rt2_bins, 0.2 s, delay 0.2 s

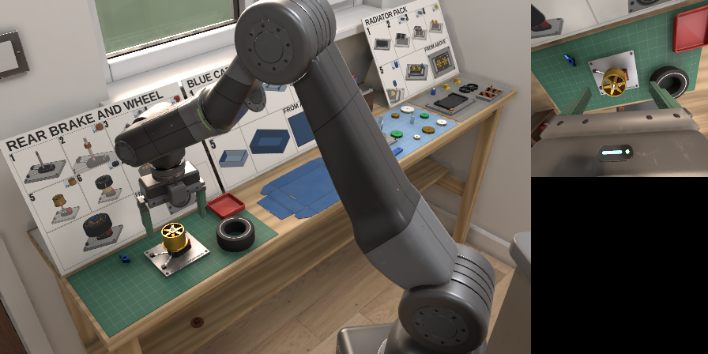R 404 423 91, 0 0 -100, 45 -89 0, 106. Camera -390 294 741, 82 -6 -57, -9 -100 -3

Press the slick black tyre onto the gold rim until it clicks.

0 136 96 126 126 128 139 9
